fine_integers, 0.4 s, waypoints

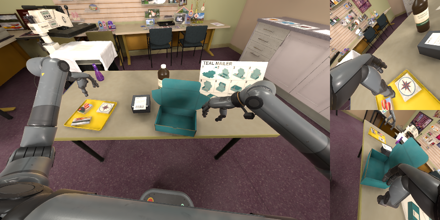R 490 -192 871, 1 0 -100, 46 89 0, 42, tips 17 18 123, 26 76 124, 6 76 125, -15 76 121. L 604 497 901, 3 -1 -100, -99 15 -3, 67, tips 17 -6 126, 28 -93 127, 6 -87 129, -12 -34 89. Base. Head 6 49. Camera 128 8 1309, 66 6 -75, 10 -100 0
49017,-19187,87062,7497,30460,55,4172,1681,1776,12303,2619,7599,12438,560,7596,12489,-1518,7606,12124,60428,49680,90052,-20326,23742,-418,6709,1668,-631,12606,2769,-9258,12704,560,-8724,12873,-1207,-3421,8938,0,0,0,972,8499

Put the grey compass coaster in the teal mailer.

49016,-19190,87063,7496,30459,56,4200,1682,1744,12301,2609,7627,12435,560,7590,12493,-1526,7567,12129,60429,49682,90053,-20325,23742,-419,9600,1668,1268,12106,2869,-10658,12304,560,-10703,12448,-1288,-4028,6703,-1,0,2,949,8494
